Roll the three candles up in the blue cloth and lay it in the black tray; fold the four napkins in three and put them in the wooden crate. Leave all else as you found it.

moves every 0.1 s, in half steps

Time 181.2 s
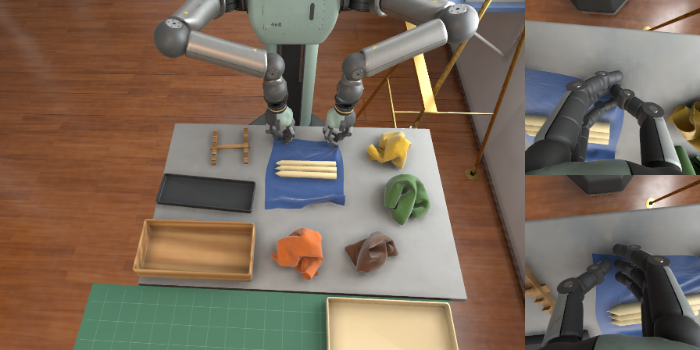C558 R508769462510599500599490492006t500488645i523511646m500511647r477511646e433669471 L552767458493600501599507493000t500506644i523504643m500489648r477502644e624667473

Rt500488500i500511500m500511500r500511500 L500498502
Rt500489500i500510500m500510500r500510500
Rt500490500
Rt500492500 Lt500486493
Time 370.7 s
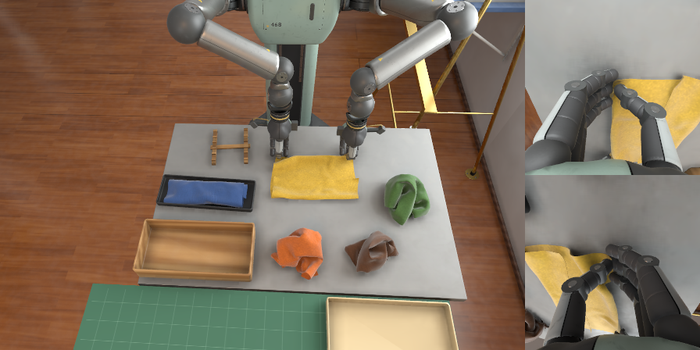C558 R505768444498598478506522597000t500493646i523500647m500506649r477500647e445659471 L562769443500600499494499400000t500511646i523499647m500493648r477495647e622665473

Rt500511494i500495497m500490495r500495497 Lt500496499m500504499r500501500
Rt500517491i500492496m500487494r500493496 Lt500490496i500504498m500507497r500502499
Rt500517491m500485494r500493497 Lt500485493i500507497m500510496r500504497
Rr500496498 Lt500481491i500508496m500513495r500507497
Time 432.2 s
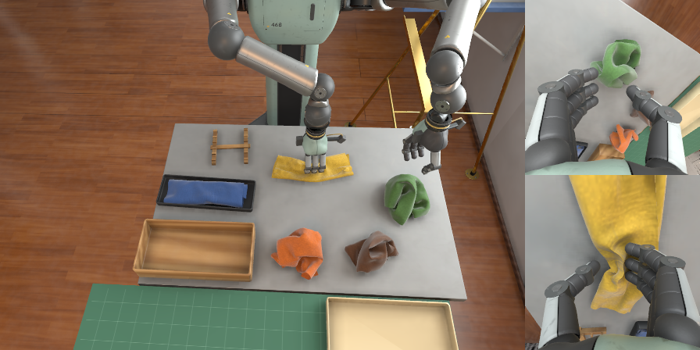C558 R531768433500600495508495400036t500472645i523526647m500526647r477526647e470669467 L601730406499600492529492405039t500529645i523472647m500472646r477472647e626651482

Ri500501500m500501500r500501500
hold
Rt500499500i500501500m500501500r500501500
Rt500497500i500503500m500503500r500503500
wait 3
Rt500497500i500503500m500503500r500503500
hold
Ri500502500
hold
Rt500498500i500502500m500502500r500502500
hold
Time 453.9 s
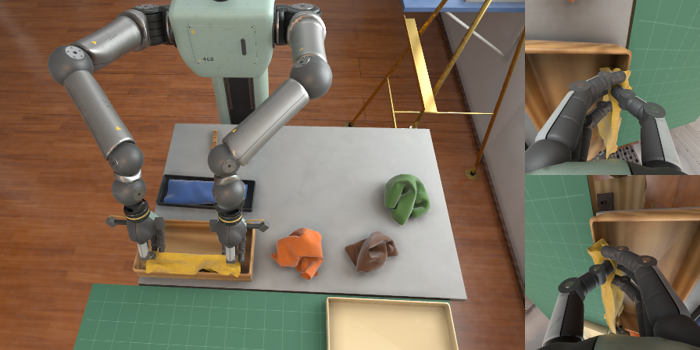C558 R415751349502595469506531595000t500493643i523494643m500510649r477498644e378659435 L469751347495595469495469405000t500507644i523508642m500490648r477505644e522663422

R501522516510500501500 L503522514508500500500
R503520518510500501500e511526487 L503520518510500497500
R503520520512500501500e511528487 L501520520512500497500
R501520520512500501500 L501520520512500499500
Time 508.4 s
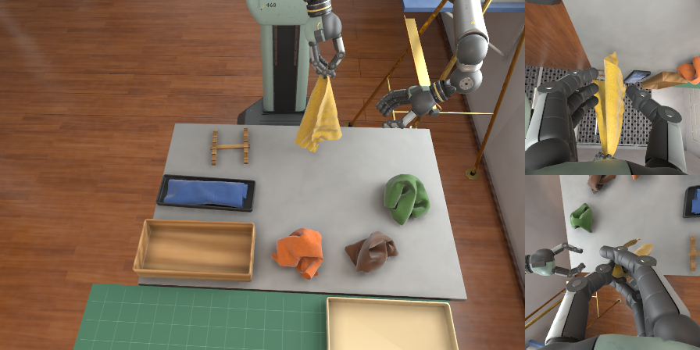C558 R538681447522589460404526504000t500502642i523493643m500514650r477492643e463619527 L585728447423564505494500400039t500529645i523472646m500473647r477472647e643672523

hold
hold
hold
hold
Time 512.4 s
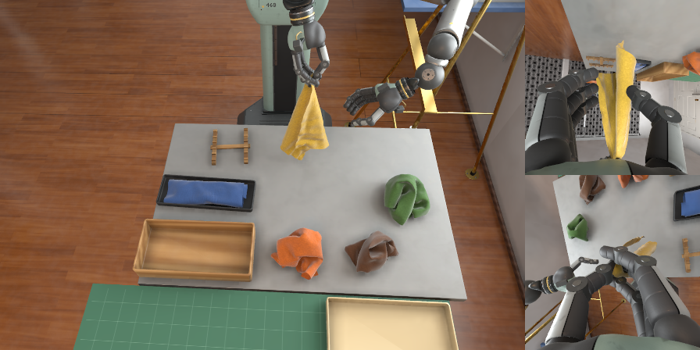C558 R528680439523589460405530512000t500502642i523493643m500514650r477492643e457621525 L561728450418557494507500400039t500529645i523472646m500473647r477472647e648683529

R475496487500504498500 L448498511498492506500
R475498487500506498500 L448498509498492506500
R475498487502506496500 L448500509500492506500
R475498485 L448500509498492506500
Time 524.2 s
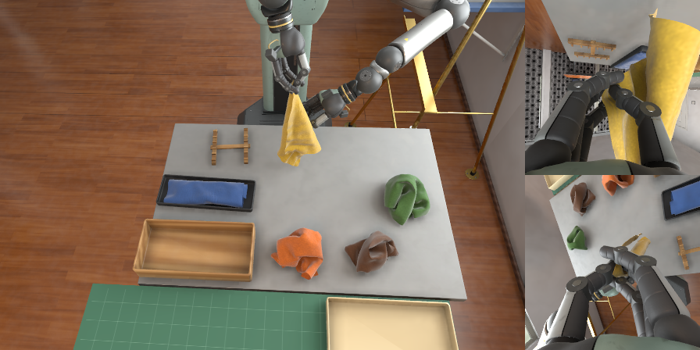C558 R514680433524589461411536528000t500502642i523493643m500514650r477492643e450622523 L522735451417553482519497402000t500503645i523506643m500489650r477508643e638688515

R477500525509520488500 L533484516495504488500
R475502527509522488500 L535482518493502486500
R473502527509524488500e466500506 L537480518493502486500
R475502527509522488500 L535478518493504486500
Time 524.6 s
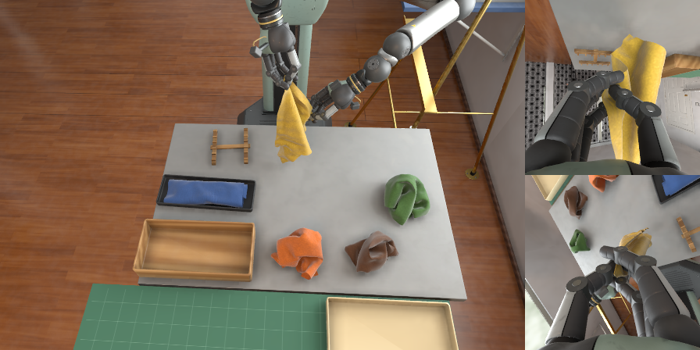C558 R509681439526589463421542545000t500502642i523493643m500514650r477492643e442623524 L531731455422560481517491402000t500503645i523506643m500489650r477508643e642684520

R477504527511522487500 L533476516495504486500
R477510527511524487500 L531476516495504486500
R477510529509524488500 L531474514493502486500
R478510531509524488500 L531474516493502486500
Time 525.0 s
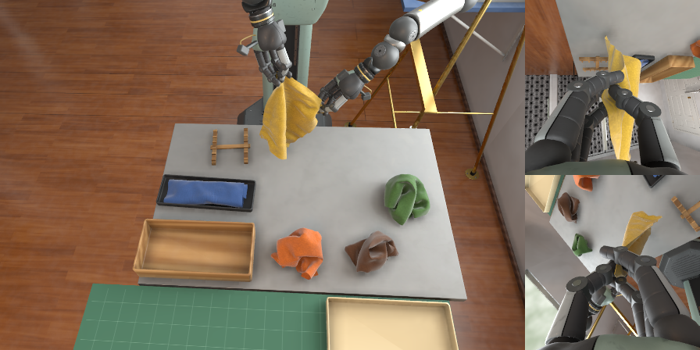C558 R505683444529589465434545561000t500502642i523493643m500514650r477492643e433624525 L538727458428567480513485402000t500503645i523506643m500489650r477508643e645680524

R480510531509522486500 L531472516495504486500
R481514529511522485500 L529472515495504486500
R481514529511522487500 L527470515493504486500
R484516531509524488500 L527468515493504486500
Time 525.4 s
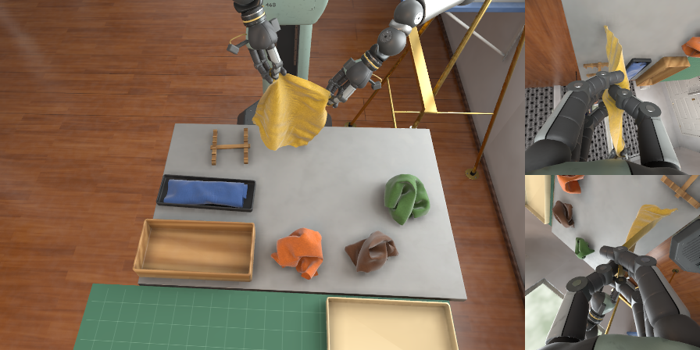C558 R502686450532589467448546573000t500502642i523493643m500514650r477492643e424628526 L544722460434572479509480403000t500503645i523506643m500489650r477508643e647676527

R486516533509524488500 L525466515493502486500
R486516533509522488500 L523466515495502486500e500472508
R488518533509522486500 L523466513495504486500
R488520531509524486500 L521466513493504486500
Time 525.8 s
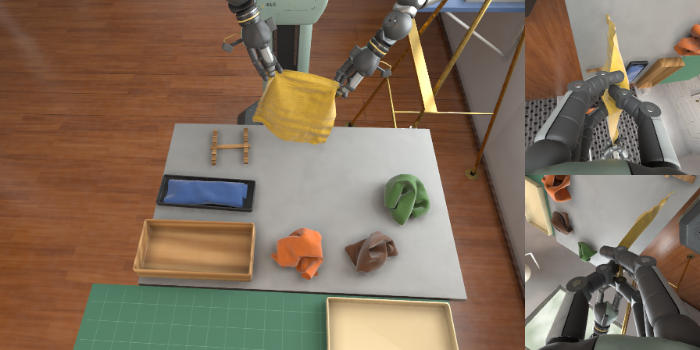C558 R499690457535587467470544584000t500502642i523493643m500514650r477492643e415632528 L551714463442578476504474404000t500503645i523506643m500489650r477508643e647671530

R490520533511524487500 L519466513493504486500
R492522534511522487500 L517464513493504486500
R494522534509522488500 L517462513493502486500
R494522532509522488500e474516507 L515462513495502486500
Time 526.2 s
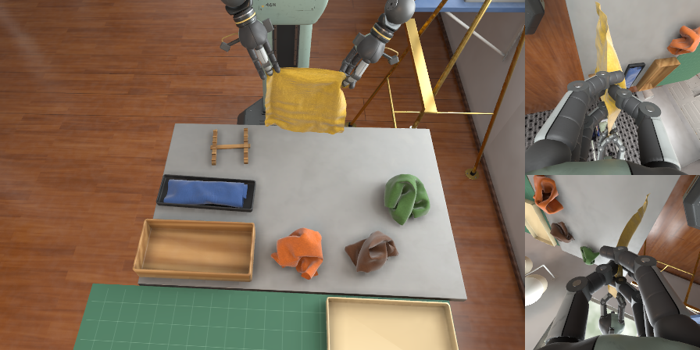C558 R498695464538586467489539591000t500502642i523493643m500514650r477492643e408636529 L555707465449582473499469405000t500503645i523506643m500489650r477507644e647666531

R496522532509522488500 L513464511495502486500r500501499
R495520528507520490500 L512468509495502488500
R495516522508514492500 L510476509496502492500
R497510516506510494500 L508482508498502494500
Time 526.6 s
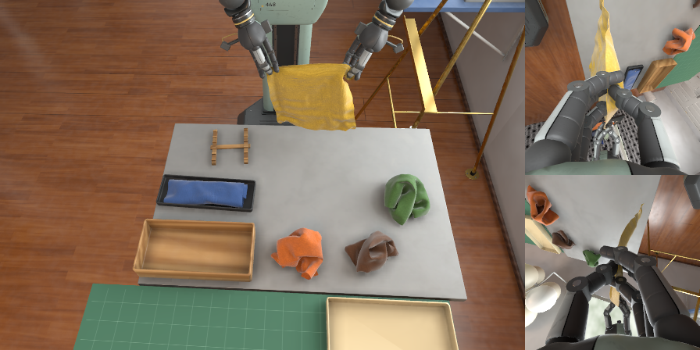C558 R498699469540585467504534594000t500502642i523493643m500514650r477492643e404639530 L557701467455585472495466406000t500503644i523506643m500489650r477504645e645662531

hold
R496500504 L502496502
hold
hold
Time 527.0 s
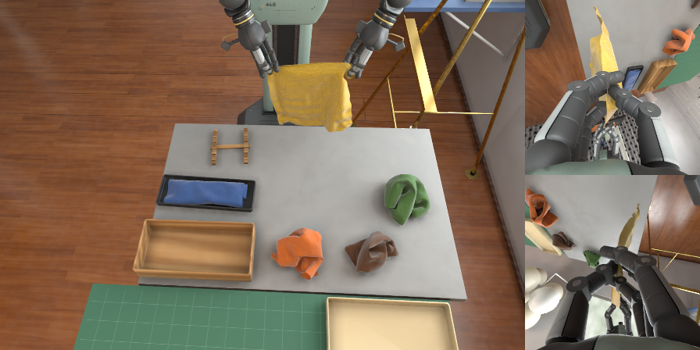C558 R498700470541585467506534594000t500502642i523493643m500514650r477492643e403640530 L558700467456585472494466406000t500503644i523506643m500489650r477503645e645661531

hold
B498500500
B490501499
B478502499
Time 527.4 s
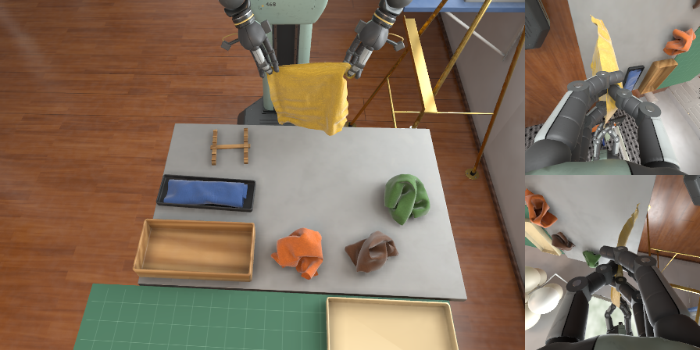C558 R498700471541585467506533594000t500502642i523493643m500514650r477492643e403640532 L558701469456585472494467406000t500503644i523506643m500489650r477503645e645661532

B471502498
B475501498
hold
hold
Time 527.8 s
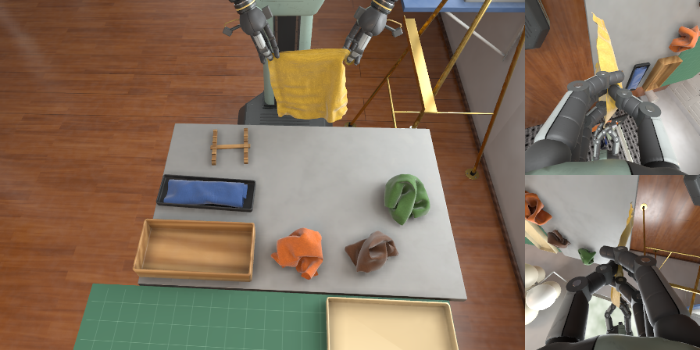C558 R498699483540585466506535594000t500502642i523493643m500514650r477492643e404640542 L559699480456585471494465407000t500503644i523506643m500489650r477503645e646661541

hold
hold
hold
hold
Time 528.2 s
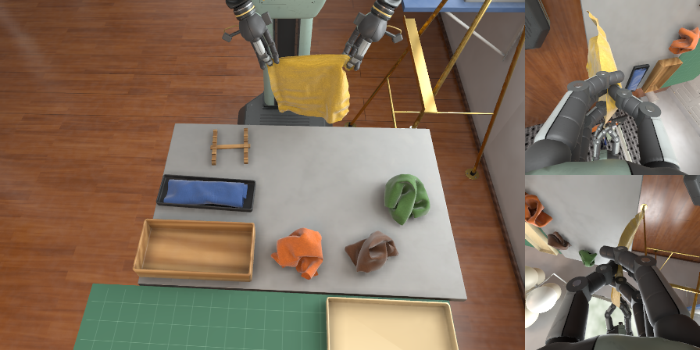C558 R498700480540585467507534594000t500502642i523493643m500514650r477492643e404640541 L558700477456585472494466406000t500503644i523506643m500489650r477503645e646661540

hold
hold
hold
hold
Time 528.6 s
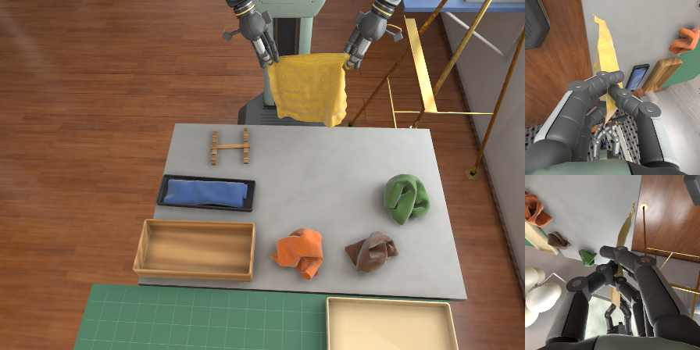C558 R498700480540585467507534594000t500502642i523493643m500514650r477492643e404640541 L558700477456585472494466406000t500503644i523506643m500489650r477503645e646661541

R498498504500500500500 L498498504500500500500
hold
hold
hold
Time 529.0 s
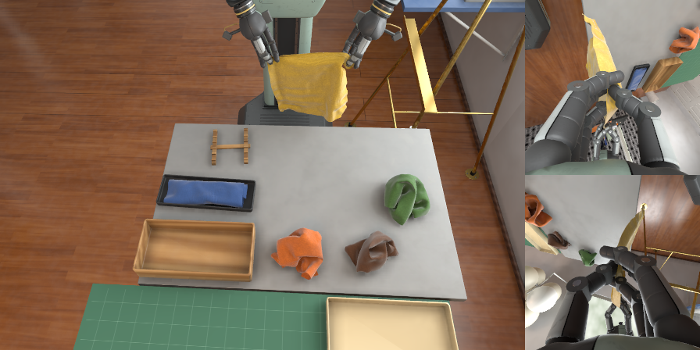C558 R498700480541585467507533594000t500502642i523493643m500514650r477492643e404640541 L558700478456585472494466406000t500503644i523506643m500489650r477503645e646661540

R498498500
hold
hold
hold
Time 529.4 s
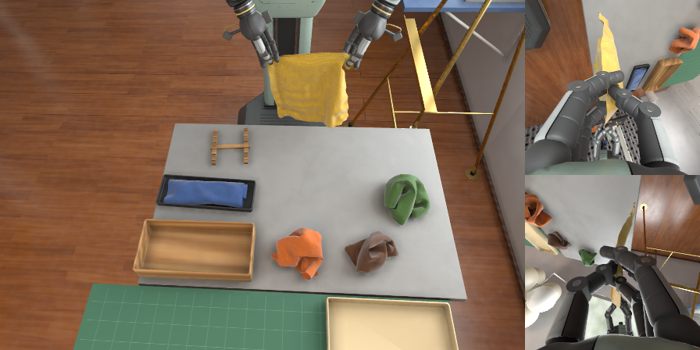C558 R498700480541585467507533594000t500502642i523493643m500514650r477492643e404640541 L558700478456585472494466406000t500503644i523506643m500489650r477503645e646661540

hold
hold
hold
hold
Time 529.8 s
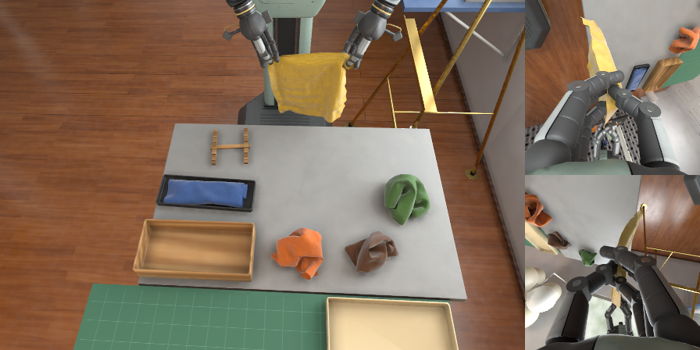C558 R498700480541585467507533594000t500502642i523493643m500514650r477492643e404640541 L558700478456585472494466406000t500503644i523506643m500489650r477503645e646661540

hold
hold
hold
hold
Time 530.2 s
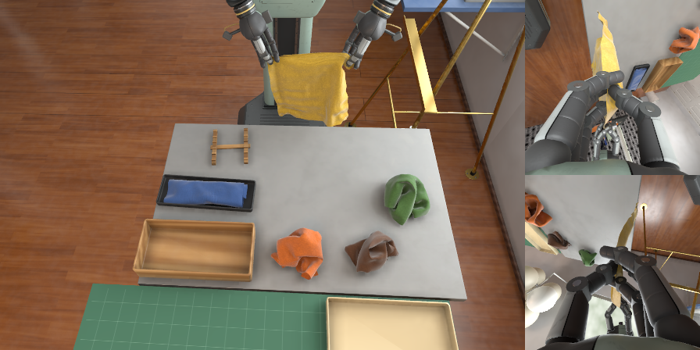C558 R498700480541585467507533594000t500502642i523493643m500514650r477492643e404640541 L558700478456585472494466406000t500503644i523506643m500489650r477503645e646661540

hold
hold
hold
hold
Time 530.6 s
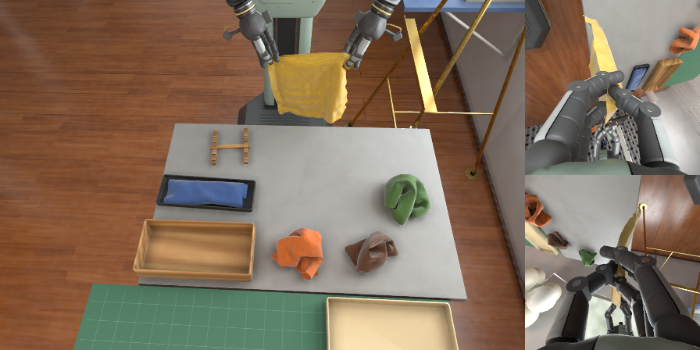C558 R498700480541585467507533594000t500502642i523493643m500514650r477492643e404640541 L558700478456585472494466406000t500503644i523506643m500489650r477503645e646661540

hold
hold
hold
hold
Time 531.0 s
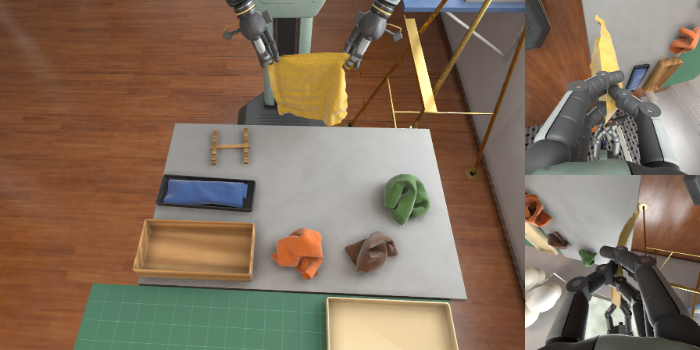C558 R498700480541585467507533594000t500502642i523493643m500514650r477492643e404640541 L558700478456585472494466406000t500503644i523506643m500489650r477503645e646661540

hold
hold
hold
hold
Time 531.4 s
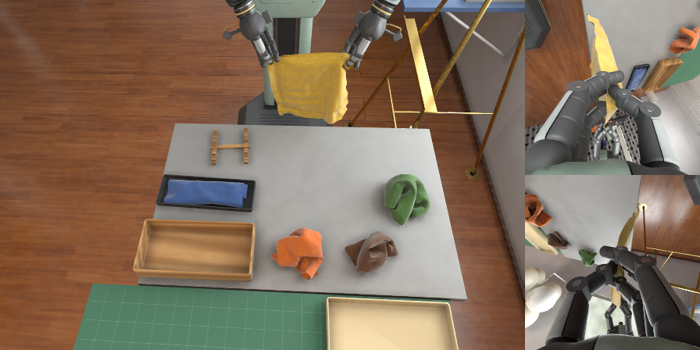C558 R498700480541585467507533594000t500502642i523493643m500514650r477492643e404640541 L558700478456585472494466406000t500503644i523506643m500489650r477503645e646661540

hold
hold
hold
hold
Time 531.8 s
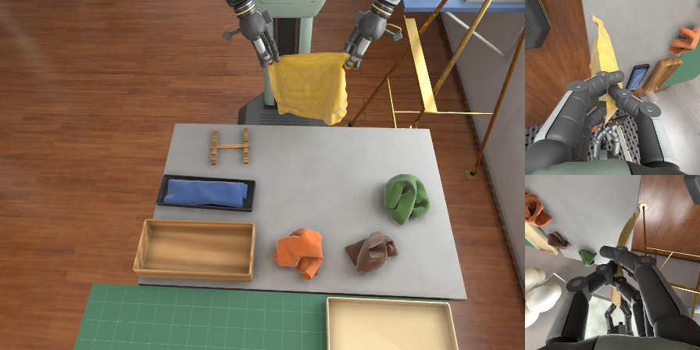C558 R498700480541585467507533594000t500502642i523493643m500514650r477492643e404640541 L558700478456585472494466406000t500503644i523506643m500489650r477503645e646661540

hold
hold
hold
hold
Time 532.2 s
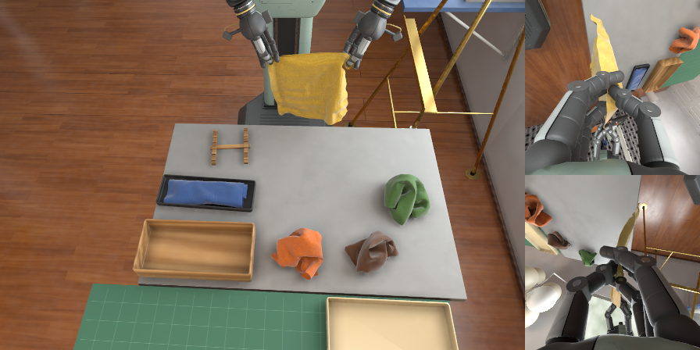C558 R498700480541585467507533594000t500502642i523493643m500514650r477492643e404640541 L558700478456585472494466406000t500503644i523506643m500489650r477503645e646661540

hold
hold
hold
hold
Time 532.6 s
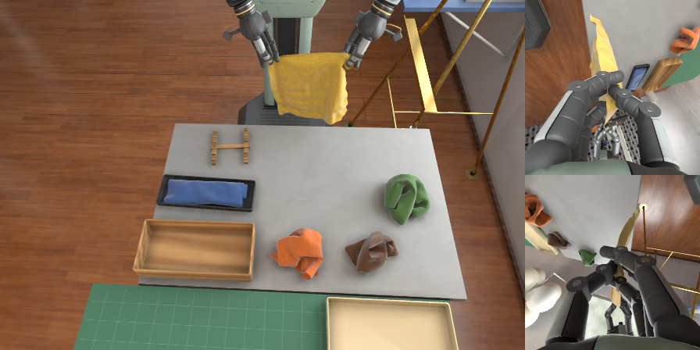C558 R498700480541585467507533594000t500502642i523493643m500514650r477492643e404640541 L558700478456585472494466406000t500503644i523506643m500489650r477503645e646661540

hold
hold
hold
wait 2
R496500508 L500500508
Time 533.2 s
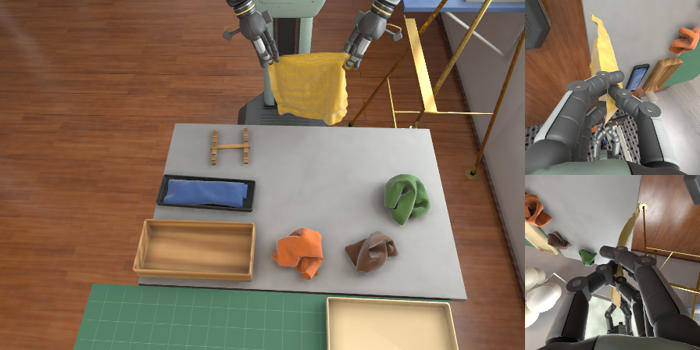C558 R498700480541585467507533594000t500502642i523493643m500514650r477492643e404640541 L558700478456585472494466406000t500503644i523506643m500489650r477503645e646661540

R497502516504498502500 L499504518502500500500e502494508
R497504524506500502500 L500506528506498498500e503488512
R498506532506500504500 L498508536508498498500e503490510
R496510538508498504500 L496510542508498498500e503492512
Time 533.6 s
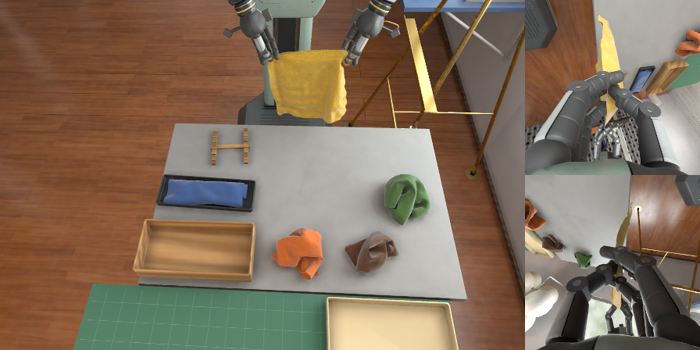C558 R498701486539587470507529595000t500502642i523493643m500514650r477492643e403640542 L558702484458587475494470405000t500503644i523506643m500489650r477504645e646659543

R498510540508498504500 L499512544510498497500e503488514
R498514542510500503500 L499516544510498495500e503492510
R500518538510500505500 L496520542510498495500e500498502
R500526534510500505500 L498528538510498495500e500502500
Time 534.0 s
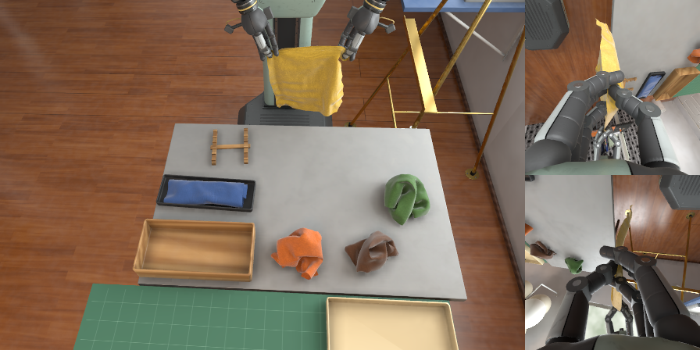C558 R498705494536590477506523597000t500502642i523493643m500514650r477492643e403640542 L557706493461590481494477403000t500503644i523506643m500489650r477504645e647657545

R500532530510502505500 L500532532510500493500
R499538526508502508500 L499538524508500494500
R501540518506500508500 L499542518506498494500
R500542508504500506500 L500542508504498494500
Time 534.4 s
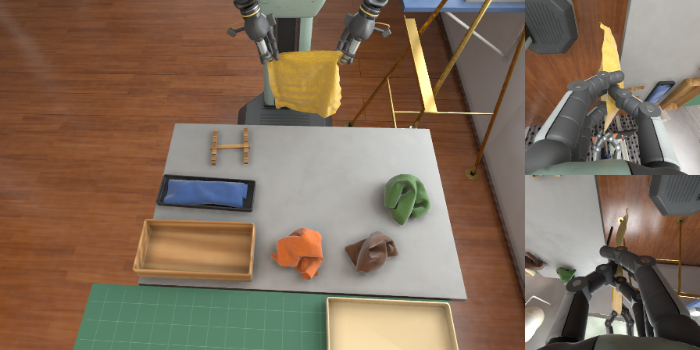C558 R499713498532593482506518598000t500502642i523493643m500514650r477492643e406640539 L558714497465593485494482402000t500503644i523506643m500489650r477504645e647658544

R500542502500500504500 L498542502502500494500
R498540498500500504500 L498542498500500494500
R498538498500502504500 L498538498
R500528500e509504487 L498528500500498498500
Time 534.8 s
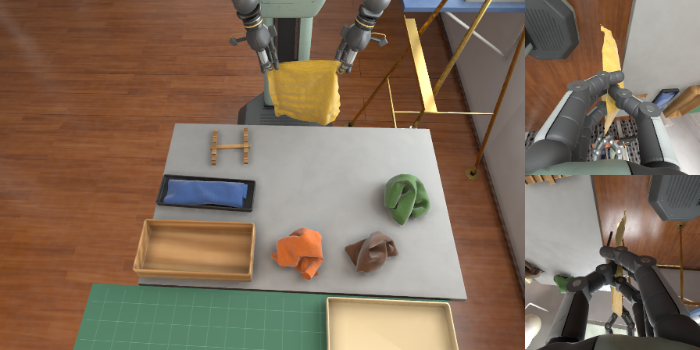C558 R499723498529594482506517598000t500502642i523493643m500514650r477492643e408643535 L558724497469594485494483402000t500503644i523506643m500489650r477504645e646660541

R500520502500500502500 L500518502500498498500
L500508502
R498502502
hold
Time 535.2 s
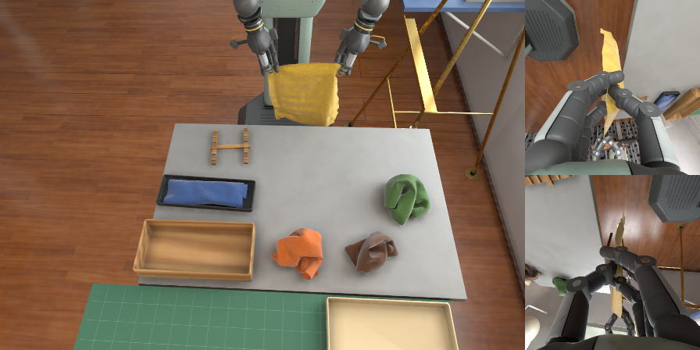C558 R499725498528594482506517598000t500502642i523493643m500514650r477492643e409643534 L558726497470594485494483402000t500503644i523506643m500489650r477505644e645661540

hold
hold
hold
hold
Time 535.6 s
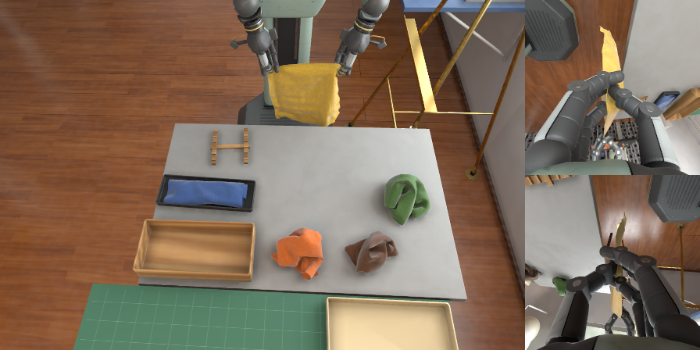C558 R499725498528594482506517598000t500502642i523493643m500514650r477492643e409643534 L558726497470594485494483402000t500503644i523506643m500489650r477505644e645661540

hold
R498504494498500500500 L500504494498500498500
R497510486496500502500 L499510486
R499518478 L497518478498500498500
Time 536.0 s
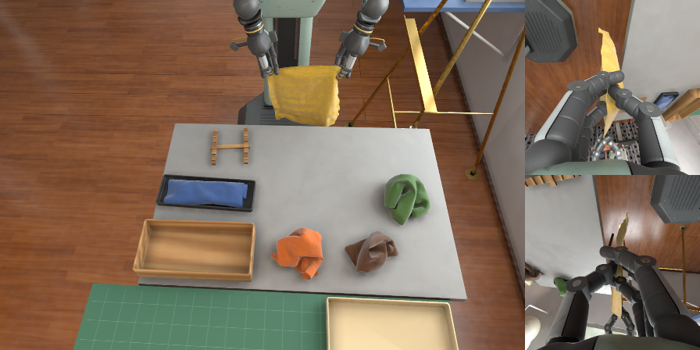C558 R498726496527594481506518598000t500502642i523493643m500514650r477492643e409643533 L557727494471594484494482402000t500503644i523506643m500489650r477505644e645661539

R498524470496500502500 L498524470496500496500
R496528464494500504500 L498528464494500496500
R496530460494502504500 L496530462494500496500e485500479
R498530460494502504500 L498530460494498496500
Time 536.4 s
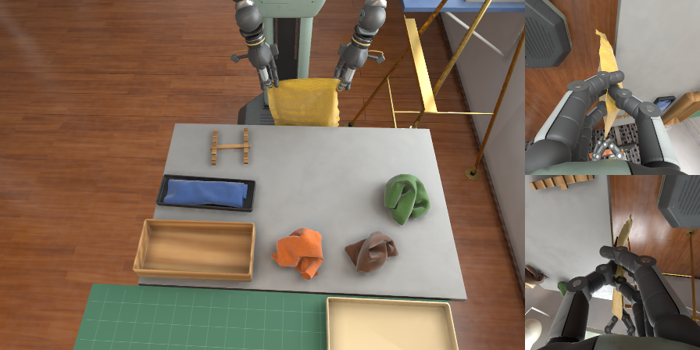C558 R498733487524594478506521597000t500502642i523493643m500514650r477492643e412646529 L557734486473594481494479403000t500503644i523506643m500489650r477505644e642662534

R498530458494502504500 L498530458492498496500
R498528458492500504500e519510481 L496528456492498496500
R496528458492500504500e519508483 L498526456492498496500
R496526456492502504500 L498526456492500496500
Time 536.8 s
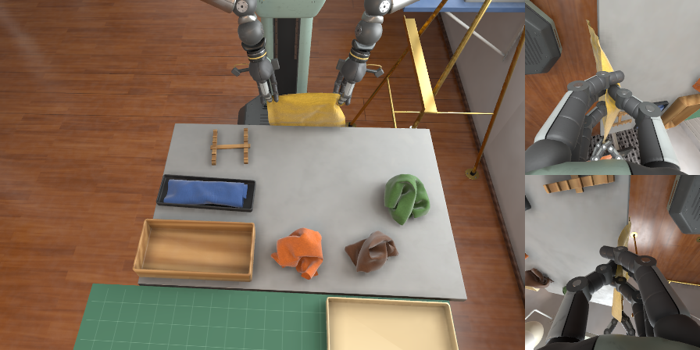C558 R497740477521594473506526596000t500502642i523493643m500514650r477492643e417648525 L556740476476594476494474404000t500503644i523506643m500489650r477505644e638663529

R498524456492502504500 L496524456492500496500
R497524454492502504500 L498526456494498494500
R496524456494500504500 L498524456494498494500
R495522454494500504500 L495522454492498496500
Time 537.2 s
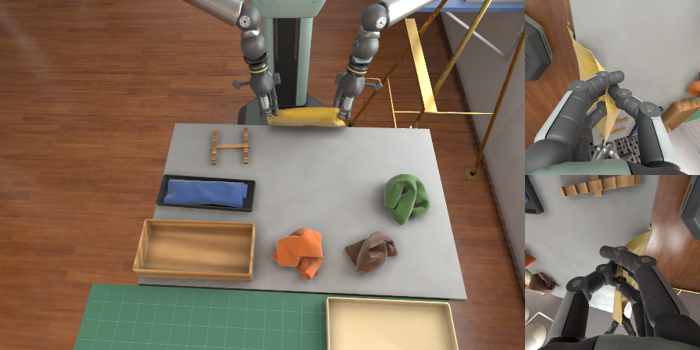C558 R497745466518593469505531595000t500502642i523493643m500514650r477492643e421652520 L556746465479593471494469405000t500503644i523506643m500489650r477505644e634665523

R498522456492502504500 L496520456492498496500
R497520454492502502500 L497520454492498496500
R497518452494502502500 L497518452e475504477
R495516452496500502500 L497516452494500498500
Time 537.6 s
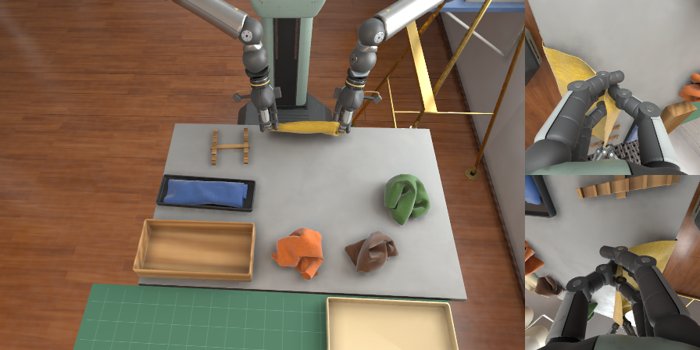C558 R496750456515592465506535594000t500502642i523493643m500514650r477492643e425655517 L555751454481593467494466406000t500503644i523506643m500489650r477505644e629667519

R495514452496500502500e523512485 L497512452494500498500
R495514452494500502500e523510487 L497514452494498498500
R497512450494500502500 L497512450
R497512450496502502500 L495512450496500498500
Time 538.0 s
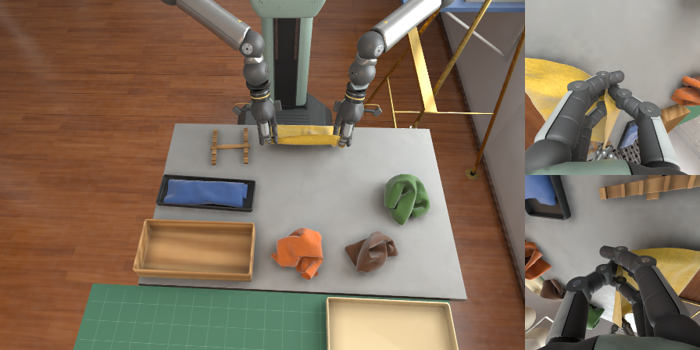C558 R496753444513592462505538592000t500502642i523493643m500514650r477492643e430658514 L554754443482592464495463407000t500503644i523506643m500489650r477505644e624669514

R495512450496502500500 L495510450494500498500
R495510454496500500500 L497510454
R498508460496500502500 L496508460496498498500
R498506470496500502500 L498506470
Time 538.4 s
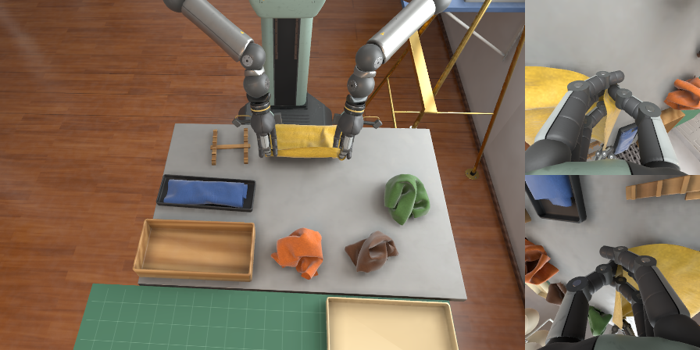C558 R495756434512591460505540592000t500502642i523493643m500514650r477492643e435661511 L553757433484591462495460408000t500503644i523506643m500489650r477505644e618671510

R497504480 L499502480496500498500
R498500492 L499500490
hold
R498498502
hold
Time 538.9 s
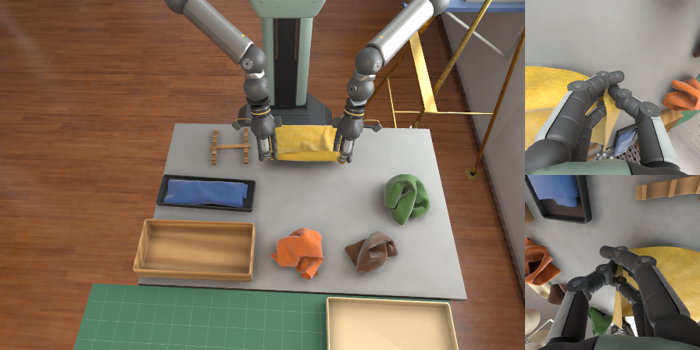C558 R495756432512591459505540591000t500502642i523493643m500514650r477492643e436662510 L553758431484590460494459409000t500503644i523506643m500489650r477505644e617671509

hold
hold
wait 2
R500498506498500500500 L500496504500498498500
R500496508 L500496504500496494500
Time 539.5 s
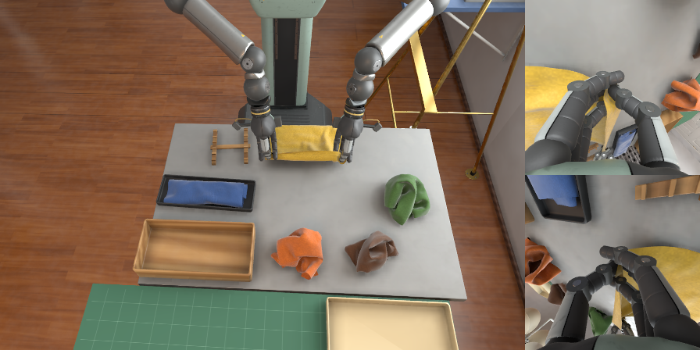C558 R495756432512590459505541591000t500502642i523493643m500514650r477492643e436662510 L553758431485590460494459409000t500503644i523506643m500489650r477505644e617671509

R501496512498502500500 L498496504497494488500
R501496516498502500500 L498496504497494484500
R503494518498500500500 L498494506497492482500
R503492518496500500500 L500492506495490482500
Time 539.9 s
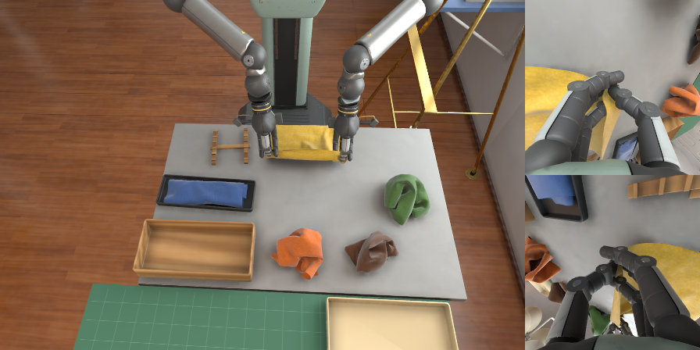C558 R496756435511590457506542590000t500502642i523493643m500514650r477492643e435662511 L554757432498591458495458410000t500503644i523506643m500489650r477505644e611669507

R503494522 L500494508495490482500
R503496524496500500500 L501498510495490482500e453486485
R505500526494500500500 L501500516495492484500e461488488
R506502530492500500500 L501500522493494486500
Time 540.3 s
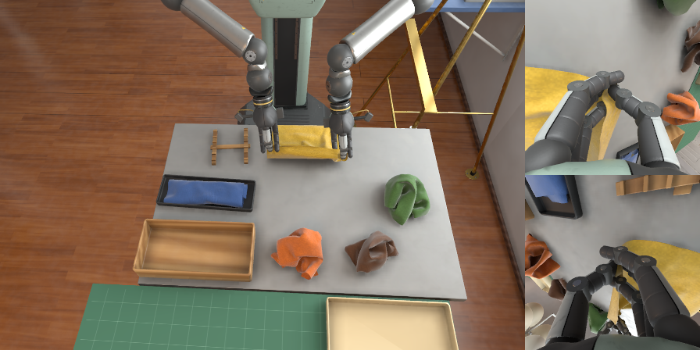C558 R497755440511588454506546589000t500502642i523493643m500514650r477492643e433660512 L554757434512588455495455411000t500503644i523506643m500489650r477505644e603666505

R508506534492500500500 L504504528491494490500
R508506536492500500500e498498502 L506506532490494493500
R506508534492500500500e498496502 L506506532492496492500
R506508532492500500500 L504506528492496492500
